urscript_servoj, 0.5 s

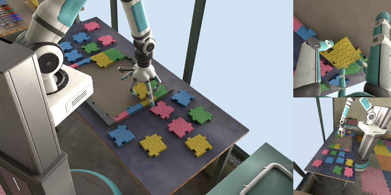R joints 21 37 124 1 17 -1, 478 -147 46, 0 -1 -100, 93 -36 0, 82, tips 0 -49 146, 109 -35 133, 29 40 146, -29 40 146, -106 -34 135. Torso joints 732. Base. Camera -362 -617 938, 63 34 -70, 50 -86 3
servoj([0.3629, 0.6432, 2.1670, 0.0212, 0.3002, -0.0149])
rq_move(122)
set_thumb([0.000, -0.049, 0.146])
set_index([0.109, -0.035, 0.133])
set_middle([0.029, 0.040, 0.146])
set_ring([-0.029, 0.040, 0.146])
set_little([-0.106, -0.034, 0.135])
set_torso([0.732])
set_base([0.000, 0.000, 0.0000])

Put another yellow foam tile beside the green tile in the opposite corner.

servoj([0.3590, 0.6604, 2.1640, 0.0350, 0.2842, -0.0388])
rq_move(127)
set_thumb([0.000, -0.047, 0.146])
set_middle([0.028, 0.038, 0.146])
set_ring([-0.028, 0.039, 0.146])
set_base([0.000, 0.000, 0.0001])
